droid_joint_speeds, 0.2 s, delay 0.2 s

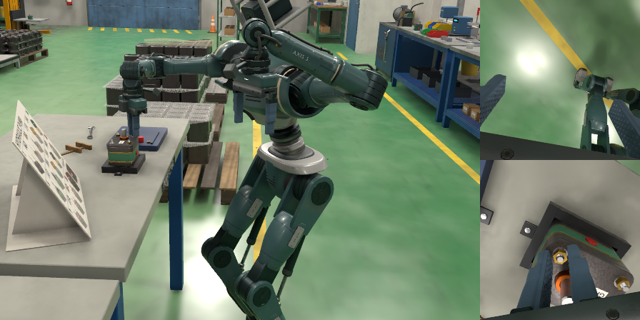R joints 80 49 -77 108 -94 97 -132, 438 -205 110, 0 0 -100, -18 98 0, 18. L joints 150 79 -121 103 106 -115 31, 351 438 294, 0 1 -100, 12 -99 -1, 110. Torso joints 388. Base. Camera 970 1476 623, -46 -82 -33, -88 48 3

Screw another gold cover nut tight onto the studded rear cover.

[0.00, 0.00, 0.00, 0.00, 0.00, 0.00, 0.00, 1.00, 0.00, 0.00, 0.00, 0.00, 0.00, 0.00, 0.00, 0.00, 0.000, 0.000, 0.000, 0.00]
